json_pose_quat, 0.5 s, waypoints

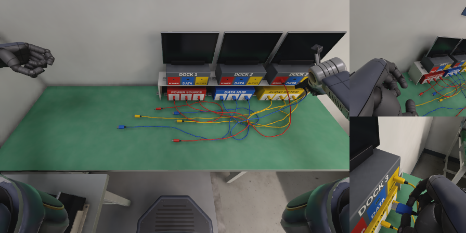R 601 -586 952, 47 2 -89, 7 -100 2, 5, tips 18 32 106, 19 60 108, 7 45 63, -10 43 56, -22 42 51. L 480 385 1140, -16 -81 -56, -98 19 1, 12, tips 18 -28 107, 17 -66 108, 6 -43 74, -10 -40 66, -21 -39 59. Base. Head 0 54. Camera 107 0 1407, 59 0 -81, 0 -100 0
{"right": {"position": [0.601, -0.586, 0.952], "rotation": [0.001, -0.970, -0.034, -0.240], "gripper": 0.005, "thumb": [0.018, 0.032, 0.106], "index": [0.019, 0.060, 0.108], "middle": [0.007, 0.045, 0.063], "ring": [-0.010, 0.043, 0.056], "little": [-0.022, 0.042, 0.051]}, "left": {"position": [0.480, 0.385, 1.140], "rotation": [0.364, 0.563, -0.679, 0.298], "gripper": 0.012, "thumb": [0.018, -0.028, 0.107], "index": [0.017, -0.066, 0.108], "middle": [0.006, -0.043, 0.074], "ring": [-0.010, -0.040, 0.066], "little": [-0.021, -0.039, 0.059]}, "base": [0.000, 0.000, 0.000], "head": [0.002, 0.942]}

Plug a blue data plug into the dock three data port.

{"right": {"position": [0.620, -0.585, 0.944], "rotation": [-0.010, -0.970, 0.004, -0.241], "gripper": 0.000, "thumb": [0.018, 0.035, 0.104], "index": [0.019, 0.055, 0.105], "middle": [0.007, 0.045, 0.064], "little": [-0.021, 0.042, 0.051]}, "left": {"position": [0.479, 0.385, 1.140], "index": [0.018, -0.066, 0.108], "middle": [0.006, -0.044, 0.074], "little": [-0.021, -0.040, 0.059]}, "head": [-0.001, 0.940]}
